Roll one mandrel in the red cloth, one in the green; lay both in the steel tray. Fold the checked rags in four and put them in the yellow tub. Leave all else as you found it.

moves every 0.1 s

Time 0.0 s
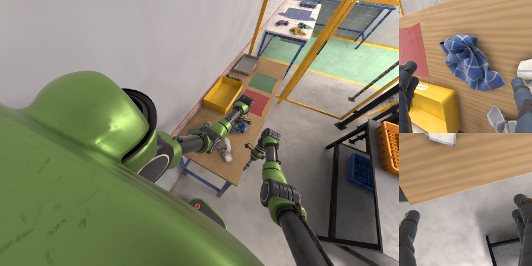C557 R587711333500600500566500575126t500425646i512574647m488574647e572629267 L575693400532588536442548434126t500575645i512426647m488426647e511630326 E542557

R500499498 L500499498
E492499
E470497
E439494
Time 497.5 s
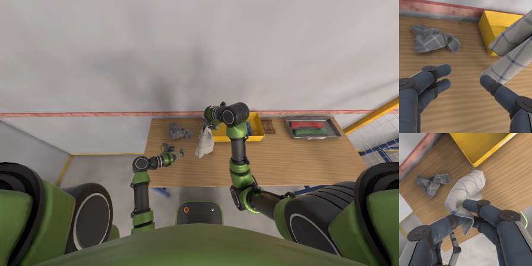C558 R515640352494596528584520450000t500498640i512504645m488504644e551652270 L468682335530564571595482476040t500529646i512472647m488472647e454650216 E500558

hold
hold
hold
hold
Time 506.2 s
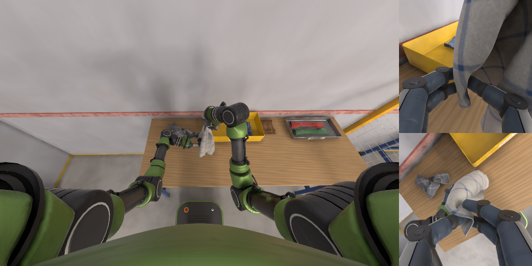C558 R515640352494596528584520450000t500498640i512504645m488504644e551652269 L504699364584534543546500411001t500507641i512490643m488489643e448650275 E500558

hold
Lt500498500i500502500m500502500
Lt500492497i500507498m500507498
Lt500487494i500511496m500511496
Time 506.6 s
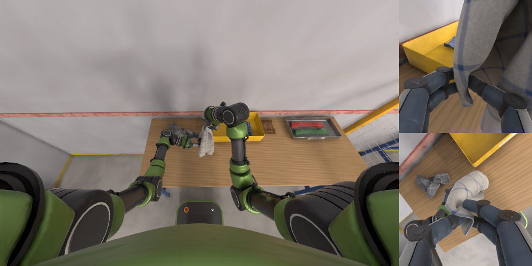C558 R515640352494596528584520450000t500498640i512504645m488504644e551652269 L504699364584534543546500411000t500506641i512491644m488491644e448650275 E500558

Lt500482490i500516493m500516493
Lt500482489m500515493
Lt500481489i500517492m500516493
hold
hold
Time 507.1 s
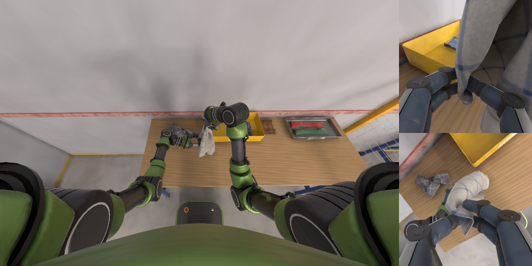C558 R515640352494596528584520450000t500498640i512504645m488504644e551652269 L504699364584534543546500411000t500504641i512493644m488493643e448650275 E500558

Lt500481488i500517492m500516492
hold
hold
hold
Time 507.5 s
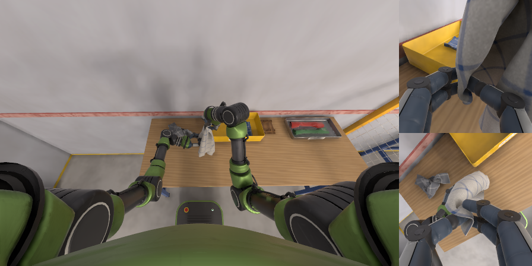C558 R515640352494596528584520450000t500498640i512504645m488504644e551652269 L504699364584534543546500411000t500504641i512493644m488493643e448650275 E500558

Lt500480488
hold
hold
hold
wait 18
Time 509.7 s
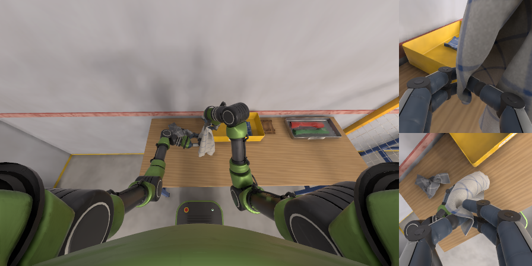C558 R515640352494596528584520450000t500498640i512504645m488504644e551652269 L504699364584534543546500411000t500504641i512493644m488493643e448650275 E500558

hold
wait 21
R502500499500498499500 L497498499501500501500
R503500499501496497500 L494497500501499503500
R504500501503493495500 L490495500502498505500
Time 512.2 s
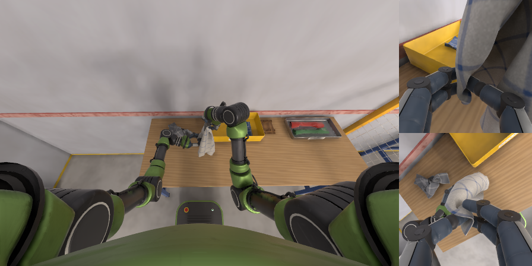C558 R516640352494596528585519451000t500498640i512504645m488504644e551652269 L503699365583535543546501411000t500504641i512493644m488493643e448650274 E500558

R505500501504491493500 L487493500503497507500
R506501502504488491500 L484491501504496508500
R507501503505487489500 L482490501504496509500
R508502503505486489500 L482489501504496509500
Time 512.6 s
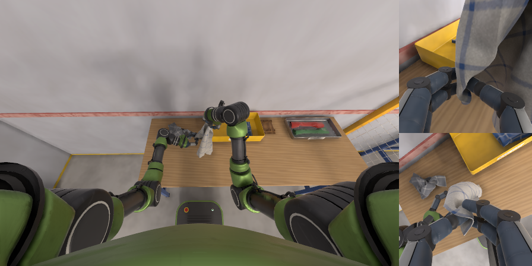C558 R518641353500595532592512464000t500498641i512504644m488504644e551651270 L498697365578541548549508413000t500504641i512493644m488493643e447652270 E500558

R508502504505486488500t500519488 L482489501504496510500
R508503504505485488500 L482490501504495510500
R507503504505485489500 L483489501504495510500
R507504503505486489500 L484489501504495510500
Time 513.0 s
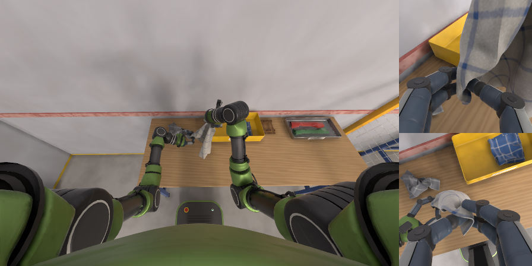C558 R521642355507592539598501481000t500498641i512503644m488504644e551651271 L492694366570547554552518416000t500504641i512493644m488493643e447653265 E500558

R507504503506486489500 L484488501504496510500
R507505503506486488500 L485488500504496510500
R507505503506485489500 L485488500504496509500
R507505503505486489500 L487488501504496509500
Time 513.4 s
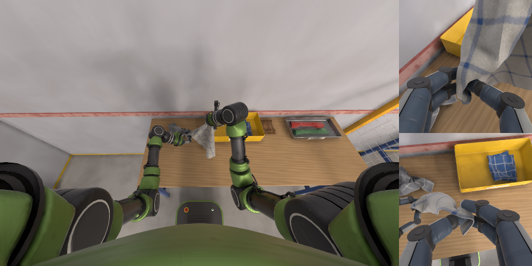C558 R523643357511588546599490495000t500498641i512503644m488504644e551652270 L487690367562552559553527420000t500504641i512493644m488493643e446654261 E500558

R507505503505486489500m500482490 L487489501504496510500
R507505504505486488500 L488489500504496510500
R507506503505485488500 L488488500504496510500
R506506503505485488500 L489487499504495510500
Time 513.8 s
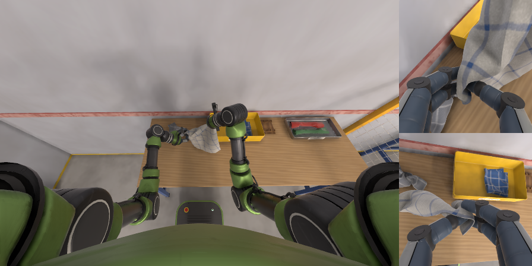C558 R526645359515583554596474513000t500498641i512503644m488504644e551652268 L481686367552556565553538424000t500504641i512493644m488493643e447654258 E500558

R506506503505486489500 L490487499505495510500
R506506504506486489500 L491487499505495510500
R506507504506486489500 L491487499504496510500
R506508504506486488500 L491487500504496510500
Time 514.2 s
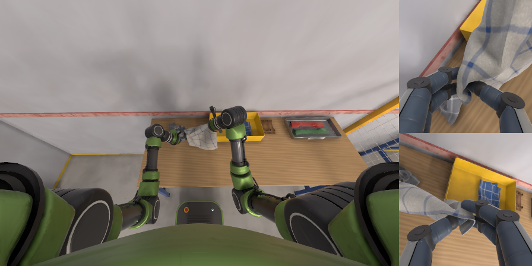C558 R528648361516577562588460527000t500498641i512502644m488504644e552653266 L477682368541558570552548429000t500504641i512493644m488493643e447654255 E500558

R505509504505486488500 L491487499504496510500
R505509504505486489500 L492487499504496510500
R505509504505485489500 L492486499504496509500
R506510503506485489500 L492485500504495509500
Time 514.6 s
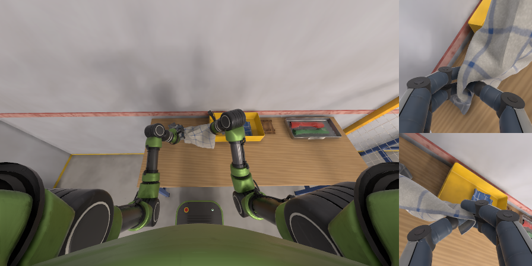C558 R529650362515571568577449537000t500498641i512502644m488504644e553653263 L474678368532559574549556434000t500504641i512493644m488493643e447655254 E500558

R506511503506485488500 L492485499504495510500
R506511504505486488500 L493485499504496510500
R505511504505486489500 L493486499504496510500
R505512504505486489500 L494486499504496510500
